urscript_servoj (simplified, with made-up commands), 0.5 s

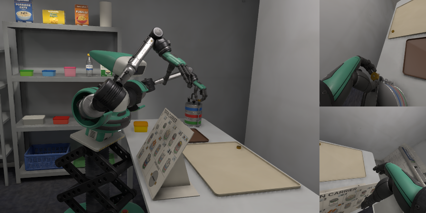R joints 130 37 -57 97 81 -115 55, 496 -135 1169, 0 0 -100, 100 0 0, 96, tips 15 -12 123, 21 106 124, 4 106 125, -13 107 122, -28 104 102. L joints 96 105 -61 74 111 -80 -39, 397 663 962, 0 -1 -100, -99 17 0, 24, tips 16 -28 124, 24 -67 126, 6 -67 125, -10 -40 65, -21 -39 59. Torso joints 127. Base. Camera 866 -1206 1312, -38 90 -21, 92 39 3
right: servoj([2.2619, 0.6533, -0.9979, 1.7000, 1.4120, -2.0058, 0.9553])
right: rq_move(0)
right: set_thumb([0.015, -0.012, 0.123])
right: set_index([0.021, 0.106, 0.124])
right: set_middle([0.004, 0.106, 0.125])
right: set_ring([-0.013, 0.107, 0.122])
right: set_little([-0.028, 0.104, 0.102])
left: servoj([1.6779, 1.8330, -1.0566, 1.2848, 1.9392, -1.4041, -0.6773])
left: rq_move(190)
left: set_thumb([0.016, -0.028, 0.124])
left: set_index([0.024, -0.067, 0.126])
left: set_middle([0.006, -0.067, 0.125])
left: set_ring([-0.010, -0.040, 0.065])
left: set_little([-0.021, -0.039, 0.059])
set_torso([0.127])
set_base([0.000, 0.000, 0.0000])

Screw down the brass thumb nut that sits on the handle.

right: servoj([2.2621, 0.6524, -0.9984, 1.6988, 1.4119, -2.0062, 0.9549])
left: servoj([1.5010, 1.9702, -0.9708, 1.7153, 1.3349, -1.3152, 0.7182])
left: rq_move(186)
left: set_thumb([0.015, -0.027, 0.124])
left: set_middle([0.007, -0.068, 0.125])
left: set_ring([-0.010, -0.040, 0.066])
left: set_little([-0.021, -0.039, 0.060])
set_base([0.000, 0.000, -0.0002])
